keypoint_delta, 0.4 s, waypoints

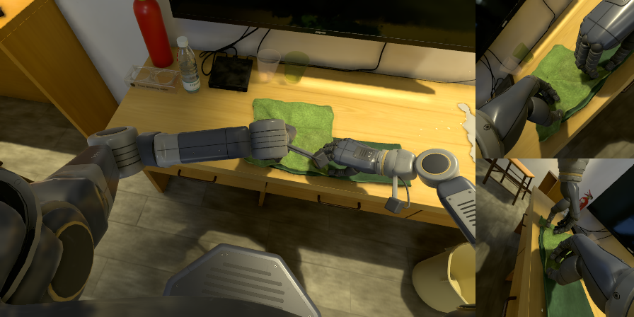R 243 579 305, -24 95 21, -81 -31 49, 19, tips 15 30 124, 21 63 125, 4 64 125, -13 64 122, -28 66 109. L 118 565 342, 0 100 0, -44 0 -90, 19, tips 15 -30 124, 21 -64 125, 4 -64 125, -12 -65 122, -27 -66 109. Camera 1104, 0 86 50, 100 0 0

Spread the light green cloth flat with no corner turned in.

R486487514530505473514513480t500493501i500501500m500501500r500500500l500500500 L502506503t500500500i500500501m500500500l500500500
